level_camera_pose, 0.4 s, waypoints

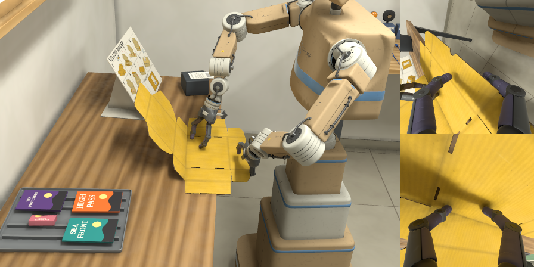R 19 1030 1775, -34 92 -17, 46 0 -89, 60, tips 0 -39 146, 0 37 145. L 191 1043 1656, -17 71 69, 36 69 -62, 61, tips 0 39 146, 0 -38 146. Base. Camera 1048, 2 49 87, 100 -3 0
R505757694466592483546500411060t500500500i500500500 L548761664483571569536569438061t500500500i500500500 B500500500

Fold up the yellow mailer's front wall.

R505760694467593483546500411060t500500501i500502503 L547751665482571568535569436060t500499500
